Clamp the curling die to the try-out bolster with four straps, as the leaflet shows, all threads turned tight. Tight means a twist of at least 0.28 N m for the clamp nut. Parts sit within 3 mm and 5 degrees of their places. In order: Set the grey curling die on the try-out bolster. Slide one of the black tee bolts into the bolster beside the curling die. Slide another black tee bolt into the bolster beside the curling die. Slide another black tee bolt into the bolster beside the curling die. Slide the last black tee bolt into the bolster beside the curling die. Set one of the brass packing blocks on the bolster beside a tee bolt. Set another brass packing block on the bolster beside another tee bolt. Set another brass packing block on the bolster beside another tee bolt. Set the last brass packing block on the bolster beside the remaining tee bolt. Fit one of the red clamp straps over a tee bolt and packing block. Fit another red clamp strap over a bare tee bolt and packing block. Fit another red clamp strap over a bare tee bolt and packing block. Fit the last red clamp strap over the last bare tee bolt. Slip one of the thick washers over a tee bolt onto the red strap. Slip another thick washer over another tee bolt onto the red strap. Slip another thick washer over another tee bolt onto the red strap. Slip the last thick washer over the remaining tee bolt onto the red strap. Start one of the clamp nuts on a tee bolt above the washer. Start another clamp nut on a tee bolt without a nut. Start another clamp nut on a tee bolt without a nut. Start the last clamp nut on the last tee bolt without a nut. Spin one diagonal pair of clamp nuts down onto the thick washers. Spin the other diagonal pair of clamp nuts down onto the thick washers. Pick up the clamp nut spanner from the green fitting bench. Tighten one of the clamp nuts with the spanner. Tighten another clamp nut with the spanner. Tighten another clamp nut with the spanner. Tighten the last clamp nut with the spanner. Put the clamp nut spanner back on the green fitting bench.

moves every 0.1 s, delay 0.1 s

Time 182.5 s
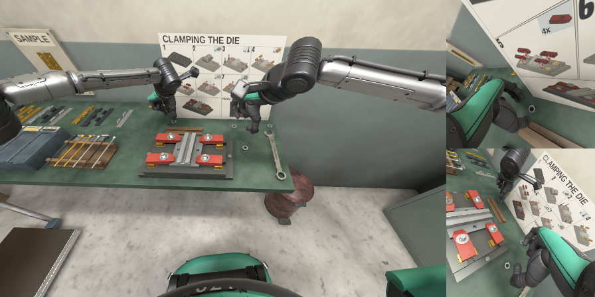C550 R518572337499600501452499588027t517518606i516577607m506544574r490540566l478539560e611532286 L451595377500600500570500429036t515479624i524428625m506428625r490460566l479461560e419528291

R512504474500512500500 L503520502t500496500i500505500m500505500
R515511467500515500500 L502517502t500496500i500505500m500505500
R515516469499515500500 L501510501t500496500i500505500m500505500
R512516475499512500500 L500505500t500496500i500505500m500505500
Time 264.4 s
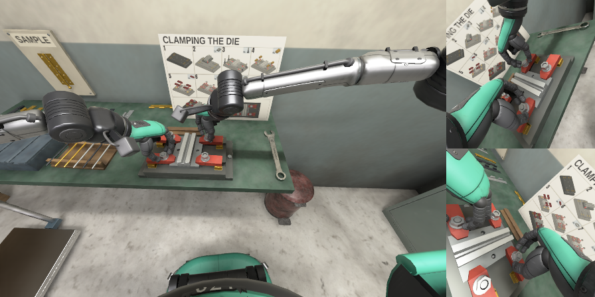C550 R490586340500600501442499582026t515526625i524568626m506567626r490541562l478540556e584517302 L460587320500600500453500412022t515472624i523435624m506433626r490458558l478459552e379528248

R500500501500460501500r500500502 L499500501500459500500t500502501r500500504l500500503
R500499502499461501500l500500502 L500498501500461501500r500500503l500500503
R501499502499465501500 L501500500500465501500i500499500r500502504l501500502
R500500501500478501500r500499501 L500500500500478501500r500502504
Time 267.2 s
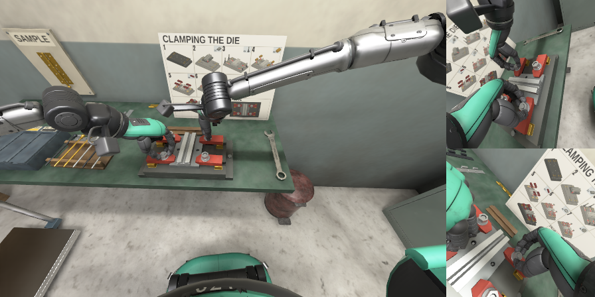C550 R490586340500600501485499599012t514533624i524559625m506562625r490542557l478541552e576508301 L460587320499600499422499437012t515466624i524437625m506439625r490458557l478459551e380529248

R500499500500554500500t502511497r500501499e451502506 L501499500500548500500t500490497r499499499e510500524
R500499500499555500500t502513497i499495499 L501499500500551500500m500504498
R499499499499556499500t501512497e453512503 L501499500500554500500
R499499499499556499500t501511497i500496499m500495498 L501499500500555500500t500492497i499505498m500503498r500499500
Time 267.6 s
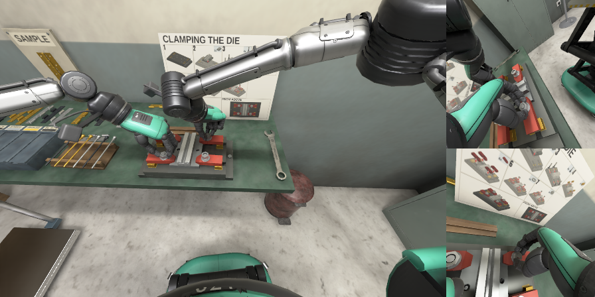C550 R490586341499600501559500581012t514533624i523559625m506561625r490543556l478542551e558509304 L460587320499600500400499502013t515466624i524437625m506439625r490458556l478459551e383529257

R499499498499540500500t501508498i500497499m500496498 L502498500500540499500t500492498
R500499498499519500500t501505499i500499500m500497499 L502499499499519500500
Rt502503499m500497499r500499501l501500501 Lt499488496i499506498m500503499
Rt502503499i500501500r500499502l501499502 Lt500486495i499507498m500503499
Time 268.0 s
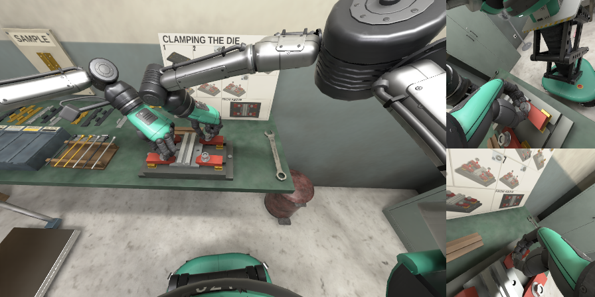C550 R490586341500600501589500546013t514532624i524560625m506562626r490543556l478542551e546514304 L461587320501600500412501547013t516467624i524437625m506440624r490457556l478459551e391531268

Rt501502500m500498499r500499503l501499503 Lt500488496i499506498m500502499
Rr500499504l500499503 L500499499500500500500t501487496m500503499
Ri500499500m500497499l500499503 Li499507498
Lt500490497i499505498m500502499
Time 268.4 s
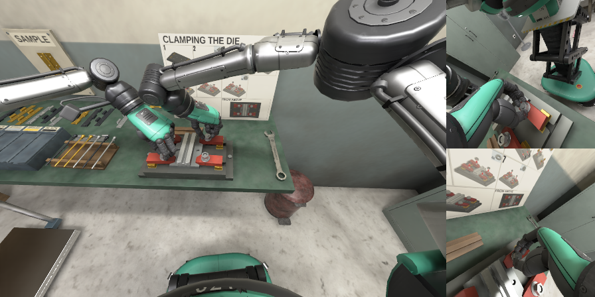C550 R490586341500600501589500546014t515532625i524561625m506563626r490542560l479540554e545514304 L460587320500600500412500547012t515466624i524437625m506440624r490457556l478459551e391531269

Rm500498499 Lt500492498i499505499m500501500
Rt500502499i499500500r500499501
Rt500501499r500499502l501500501
Li499504499
R500499499500493500500t500501500m500499500l500500501 L501499499500493500500t501495499i499503499m500501500
R500499499500473500500t500501500r500500499l500500499e517488499 L500499499500473500500t500499500i500501500m500501500e486495480
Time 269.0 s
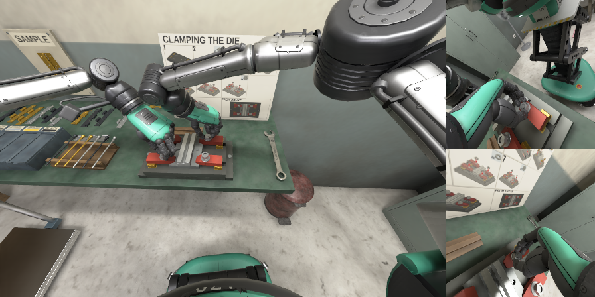C550 R490586341500600501589500547015t515531624i523561626m507562625r490540563l479540557e545514304 L460587320500600500411500546013t514466624i523437625m506439625r490457556l478459551e391531269

R500499499500455500500t500500501i501500500m500501500 L500499499500455501500t500501500i500499500m500499500
R501499498500446500500t500498500i500502500m500502500l500500499e541482497 L500499498500448500500t500501500i500498500m500498500
R501500498500445501500t500497500i500503500m500503500 L500500498501448500500t501502500i500497500m500497500
R501499499500446501500t500497500i500503500m500503500 L500500499501450500500t501502500i500497500m500497500
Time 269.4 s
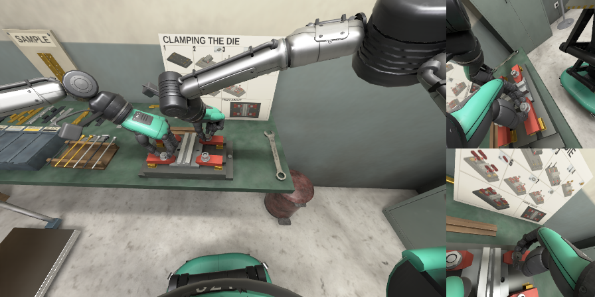C550 R490586341500600500543500590018t515530625i524562626m507564626r490540562l478540556e556509304 L460587320499600499401499485017t513469625i523436625m506438625r490457556l478459551e384530258

R501499500500448500500t500496500i500505500m500504500r500500501l500500501e548497493 L501499500501453500500t501503499i500497500m500496500
R501500501500449500500r500500502l500500502 L501499499500455499500i500499500
R501500501500450501500m500501500l501499502e540504491 L500499499500456499500t500503500r500500503l500501501
R501500501500454501500r500500502l501500502 L500499500500458500500r500500504l501502505
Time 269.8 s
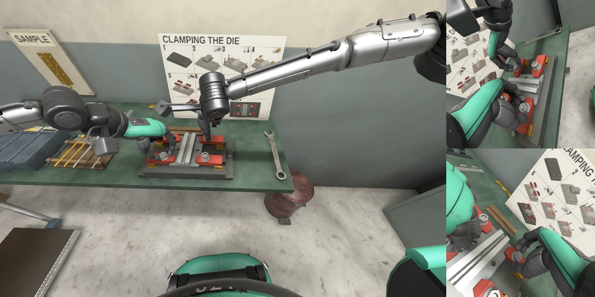C550 R490586340501600500469500595026t515526625i524567626m507568626r490540563l478539557e575507302 L460587320499600499432499427023t514472624i523433625m506434625r490457556l478459551e379528248

R501499501500458501500r500500502e522503493 L501499501500460500500t501502500m500499500r500501504l500501504
R501500501500460501500l500500502 L501500501501461500500i500499500r500502506l500501503
R501499502500463501500l500500501 L500500500500462500500r500503504l500500502
R500499502500464501500r500500501 L500500500500464500500r500502503
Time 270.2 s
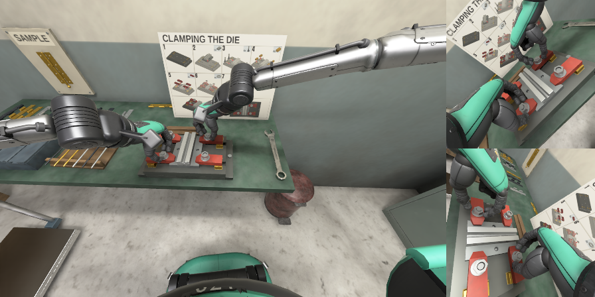C550 R490585340500600501420500560026t515526625i524568626m507568626r490540565l479539559e586509299 L460586320500600500483500401026t515474624i523433625m506433625r490459562l478460555e381528252

R500499501500467501500e511539505 L500500500500467501500r500500502l501500502
R501500501500478501500 L500500500500478501500r500500502
Ll500500502
Ll500500502
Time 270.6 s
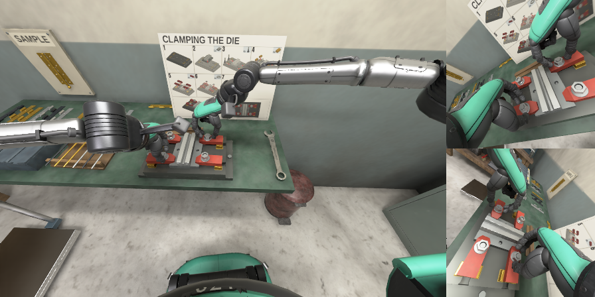C550 R490585340499600501403499526026t515526625i524568626m507568626r490540566l479539559e589522300 L460586320500600501521501402026t515474624i523432625m506433625r490460565l479461557e386527262

hold
hold
hold
hold
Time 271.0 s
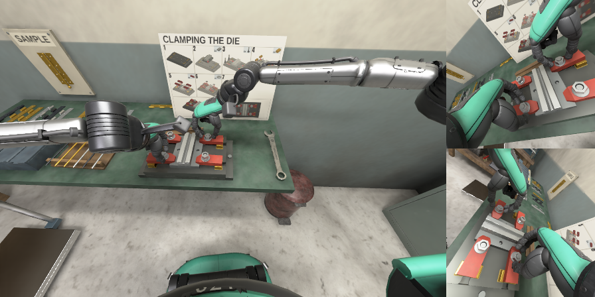C550 R490585341499600501403499526026t515526625i524568626m507568626r490540566l479539559e590522300 L460586320500600500521501402026t515474624i523432625m506433625r490460566l478461559e387527263

R500500500
R500500500 L500499500
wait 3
R500500500500481500500t500506500i500493500m500494500e496517504 L500500500500480500500t500496500i500504500m500504500
R500500500500463499500 L500500500500461500500
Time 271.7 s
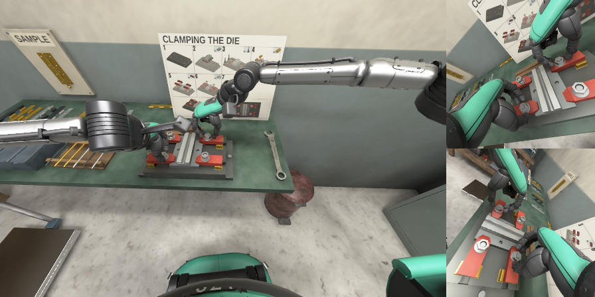C550 R490585341499600501403499526026t515526625i524568626m507568626r490540566l479539559e590522300 L460586320499600500521500402026t515474624i523432625m506433625r490460566l478461559e387527263

R500501501500452500500t500504499i500496499m500497499 L502500501500450500500i500504500m500504500
R500500502500448501500t501511497i499494498m499495498r500500499l500500499 L501500501499446500500t500497500i500504500m500504500e539498540
R499500500500473501500t500502500i500499500m500498500r499500500l501500500 L500500500500472501500t500497500
R499499499500515500500t500505499i499495499m500497499r500500499 L499499499500515501500t500501500i500500499m500501500
